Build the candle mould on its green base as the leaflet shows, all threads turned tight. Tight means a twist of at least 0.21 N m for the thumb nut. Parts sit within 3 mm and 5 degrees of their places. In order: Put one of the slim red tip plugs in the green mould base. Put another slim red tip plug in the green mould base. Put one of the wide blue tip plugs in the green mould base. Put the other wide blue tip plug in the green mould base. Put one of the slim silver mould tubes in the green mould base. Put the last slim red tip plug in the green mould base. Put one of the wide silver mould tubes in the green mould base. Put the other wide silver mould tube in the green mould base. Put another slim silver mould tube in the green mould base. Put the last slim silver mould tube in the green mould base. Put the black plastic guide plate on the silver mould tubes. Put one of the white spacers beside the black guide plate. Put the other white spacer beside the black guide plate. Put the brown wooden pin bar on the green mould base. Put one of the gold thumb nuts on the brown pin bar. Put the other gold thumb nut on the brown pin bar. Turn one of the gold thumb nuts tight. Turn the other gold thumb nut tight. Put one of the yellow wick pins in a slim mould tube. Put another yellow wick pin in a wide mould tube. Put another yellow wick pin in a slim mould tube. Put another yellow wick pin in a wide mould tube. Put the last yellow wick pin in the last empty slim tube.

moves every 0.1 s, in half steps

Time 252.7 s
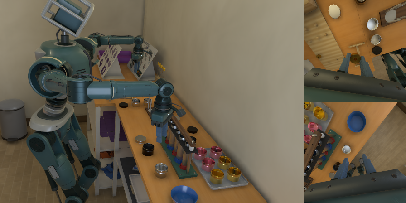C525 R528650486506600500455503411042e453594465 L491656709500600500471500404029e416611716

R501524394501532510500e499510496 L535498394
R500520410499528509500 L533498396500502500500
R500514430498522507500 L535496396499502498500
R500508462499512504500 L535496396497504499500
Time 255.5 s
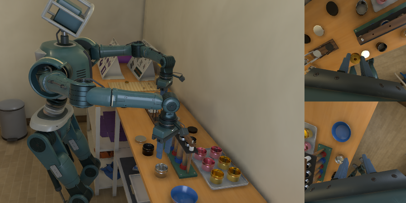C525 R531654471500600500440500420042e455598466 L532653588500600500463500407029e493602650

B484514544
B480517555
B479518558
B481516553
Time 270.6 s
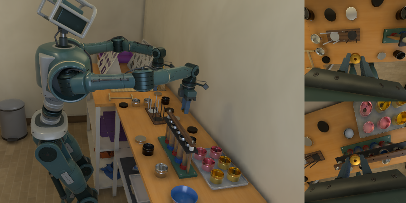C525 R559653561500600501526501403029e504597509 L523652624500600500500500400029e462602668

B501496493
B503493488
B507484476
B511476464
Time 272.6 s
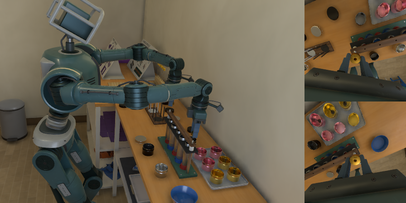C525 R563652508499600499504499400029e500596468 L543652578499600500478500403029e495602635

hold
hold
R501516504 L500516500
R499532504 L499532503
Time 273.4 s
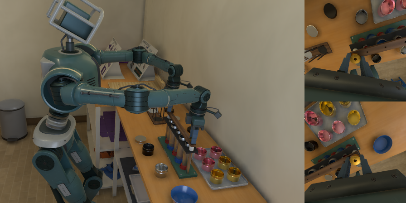C525 R563661508499600499504499400029e501600468 L543661579499600500478500403029e495607636

R498514501500500500500 L500514500
hold
hold
R499502503502500499500
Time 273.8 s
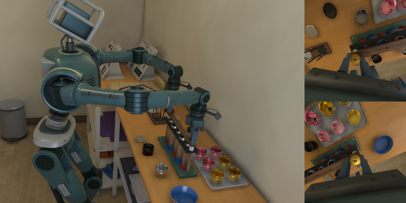C525 R563662508500600499503500400028e501600468 L543662579499600500478500403029e495607636

R499502503503500497500
hold
hold
R498502501503544501500 L499502498500544500500
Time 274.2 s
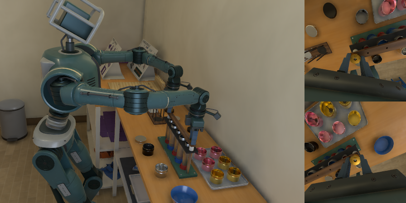C525 R563662508501600500499500400028e501600466 L543662579499600500474500404029e495607636

R498502501503588501500 L499502498498590501500e499500503
R498502501502604499500 L500502500499604503500
R500502500502606499500 L500502500499604503500
R500502500503606501500e499490504 L500502500499606503500
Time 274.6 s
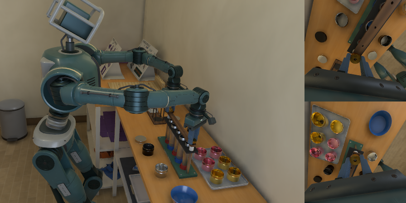C525 R564662508501600500428501430028e501600467 L543662579499600500413500451029e495608636

R500502500503604501500 L500502500499606503500e500502500
R499502498502606499500 L502502499499606503500
R499502498502606499500 L502502499499604503500
R499502498502606499500 L502502499499604503500e501502497
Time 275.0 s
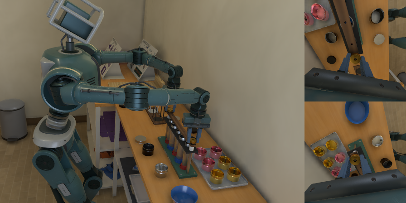C525 R564662509501600501400501503028e501598468 L543662579499600500404499528029e495609636

R499502496502606499500 L502502499499606503500
R499502496500606500500 L501502497499606503500
R497502497500606500500 L501502497499606503500e503498495
R497502497500604500500 L501502497499604503500
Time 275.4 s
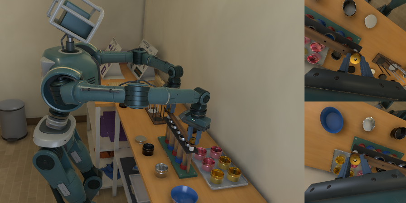C525 R564662509501600501433500574028e501596468 L543662579499600500454500589029e495609636

R497502497500606500500 L501502497500604500500
R497502497501606502500e498488507 L501502497500604500500
R497502497503604501500 L501502497499606503500e499498498
R495502497502606499500 L501502497499606503500
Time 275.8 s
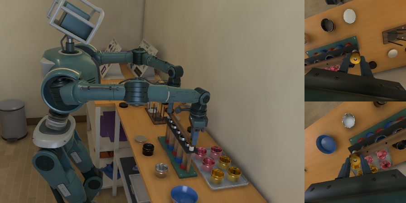C525 R564662508502600501506499600028e500594469 L543662579499600500532500595029e495609636

R495502497501598502500 L501502497498596501500
R496502499501562502500 L501502497498560501500
L501502497498522501500
hold
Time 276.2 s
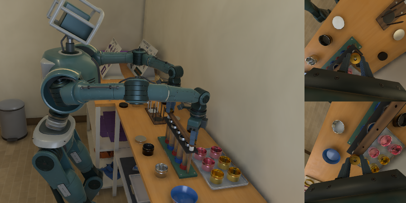C525 R564662508502600500542499591028e500593470 L543662579499600500564501577029e495609636

hold
R496502499501500502511 L501502497500498500510
hold
hold
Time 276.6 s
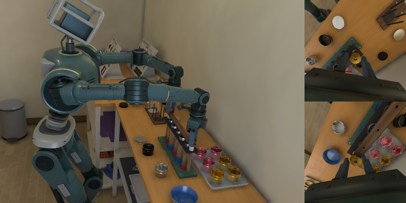C525 R564663508501600500543499591039e500593470 L543663579499600501564500577039e495609635

L500500500
R500498500500494500500 L500498500499492498500
R500498500500468500500 L500498500499454498500
R500500500500442500500 L500500500500414500500e500496500
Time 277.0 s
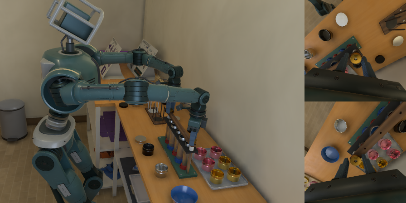C525 R564662508501600501527499596039e500593469 L543663579499600500543500590039e495610636

R500500500500430500500 L501500502500396500500
R500500500498430501500 L500500500501392497500
R500502500498430501500 L498502501501392497500e499496503
R503500501500430500500 L500500500502394499500
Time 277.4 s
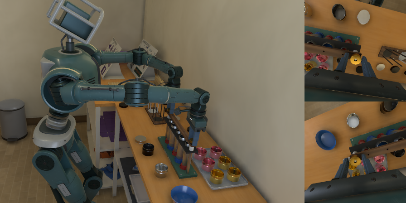C525 R564662508501600501473500596039e500595469 L543663579499600500464500593039e495609636

R502500499500428500500 L501498502502392499500
R500500500500428500500 L500500500500392500500
R498500501498430501500 L500500500499392498500e499494503
R500500500498430501500 L500500500501390497500
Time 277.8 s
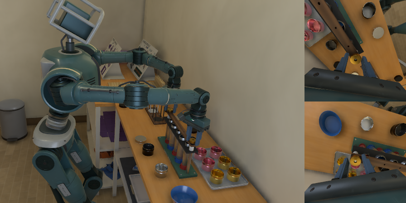C525 R564662508501600500427500568039e500596468 L543662579499600500407500536039e495609636

R500500500500428500500 L498498501502392499500
R500500500500428500500e499500498 L500500500500392500500
R500500500500430500500 L500500500500392500500
R500500500500430500500 L498500501502392499500e501494497
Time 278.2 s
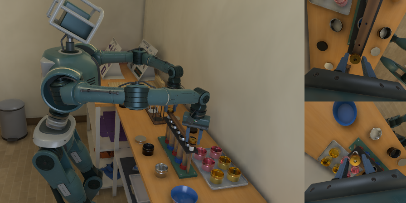C525 R564662508501600501402501520039e500597468 L543662579499600500410499456039e495609636

R500500500498428501500 L500500500502392499500
R500500500498428501500 L500500500501392497500
R500500500500428500500 L500502500501392497500e500498500
R500500500500428500500 L500500500500392500500
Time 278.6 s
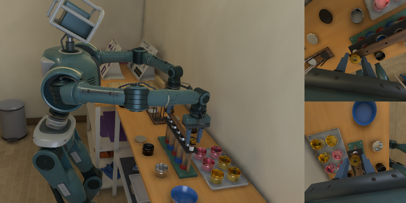C525 R564662508501600501406501465039e501598467 L543662579499600500472500404039e495608636

R500500500498428501500 L500498500500392500500e498490501
R500500500498430501500 L500500500502392499500
R501498502500430500500e500500500 L500498500501392497500
R500500500500428500500 L500500500501392497500
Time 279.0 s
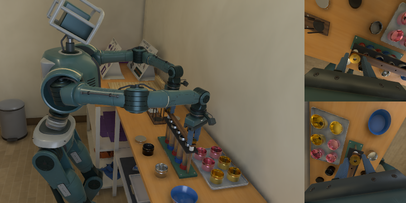C525 R564662508501600501438501422039e501599467 L543662579499600500551501414039e495606636

R498500501500428500500 L501502502501390497500
R500502500498430501500 L500502500500392500500
R499500498498430501500 L498500501500394500500e499496503
R500500500500434500500 L498498501501400497500
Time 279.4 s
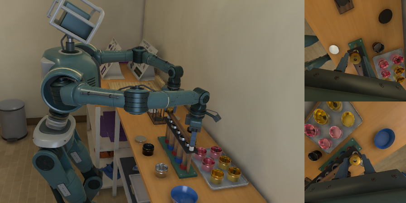C525 R564662508501600501487501401039e501600467 L543662579499600500598501479039e495606636

R500500500500458500500 L500498500501438497500
L500500500500478500500
hold
R500500500500502500461 L500500500500500500461
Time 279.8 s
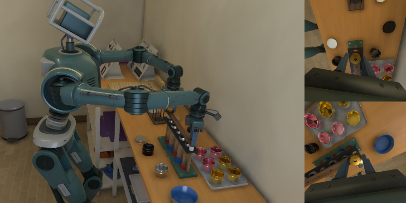C525 R564662508501600501499501400038e501601467 L543662579499600500600501498039e495606636

hold
R500500500500500500500
hold
R500500500500508500500 L500500500500508500500
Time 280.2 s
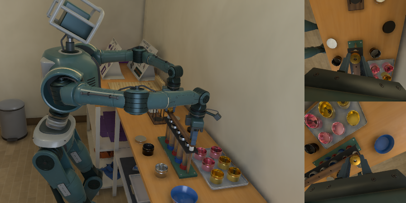C525 R564662508501600501498501400028e501601467 L543662579499600500600501497029e495606636

R500500500500546500500 L500500500500546500500
R500500500500586500500 L500502500499588503500e501500497
R500500500502604499500 L500502500499606503500
R501500497502608499500 L500502500499608503500
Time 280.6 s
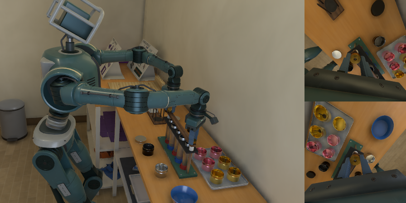C525 R564662508501600501439501421028e501600467 L543662579499600500578501437029e495606636

R501500497502610499500e499486503 L500502500499608503500
R501500497502608499500 L500502500501606502500
R499500498502608499500 L500502500501608502500e498496501
R499500496500608500500 L500502500499610503500
